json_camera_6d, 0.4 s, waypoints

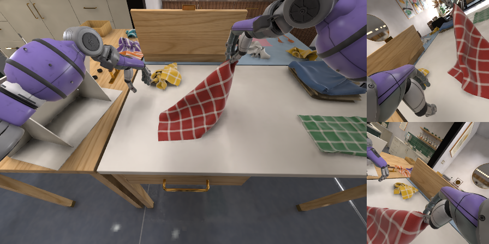R 151 -195 439, -7 47 88, -32 -84 43, 0, tips 16 44 122, 22 57 125, 4 54 124, -12 52 122. L -168 -144 560, 5 61 79, -68 60 -43, 47, tips 15 -16 124, 21 -78 125, 4 -78 125, -13 -78 122. Base. Head 0 50. Camera 1250, 0 -64 -77
{"right": {"position": [0.151, -0.195, 0.439], "rotation": [-0.944, 0.251, -0.212, -0.321, -0.844, 0.429], "gripper": 0.000, "thumb": [0.016, 0.044, 0.122], "index": [0.022, 0.057, 0.125], "middle": [0.004, 0.054, 0.124], "ring": [-0.012, 0.052, 0.122]}, "left": {"position": [-0.168, -0.144, 0.560], "rotation": [0.736, 0.513, -0.442, -0.675, 0.601, -0.428], "gripper": 0.047, "thumb": [0.015, -0.016, 0.124], "index": [0.021, -0.078, 0.125], "middle": [0.004, -0.078, 0.125], "ring": [-0.013, -0.078, 0.122]}, "base": [0.000, 0.000, 0.000], "head": [-0.001, 0.872]}

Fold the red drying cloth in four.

{"right": {"position": [0.151, -0.194, 0.441], "rotation": [-0.951, 0.237, -0.198, -0.302, -0.849, 0.433], "gripper": 0.000, "thumb": [0.017, 0.053, 0.118], "index": [0.021, 0.048, 0.122], "middle": [0.004, 0.052, 0.123], "ring": [-0.012, 0.052, 0.122]}, "left": {"position": [-0.105, -0.155, 0.586], "rotation": [0.766, 0.492, -0.414, -0.642, 0.617, -0.455], "gripper": 0.047, "thumb": [0.015, -0.016, 0.124], "index": [0.021, -0.078, 0.126], "middle": [0.004, -0.078, 0.125], "ring": [-0.013, -0.078, 0.122]}, "base": [0.000, 0.000, 0.000], "head": [0.000, 0.869]}
